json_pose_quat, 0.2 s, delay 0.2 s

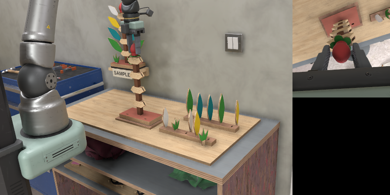R 516 26 327, 0 0 -100, -26 -97 0, 45. Base. Camera -467 -902 593, 70 63 -33, 65 -76 -8
{"arm": {"position": [0.516, 0.026, 0.327], "rotation": [0.002, 0.992, -0.129, -0.001], "gripper": 0.045}, "base": [0.000, 0.000, 0.000]}

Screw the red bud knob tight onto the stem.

{"arm": {"gripper": 0.038}}
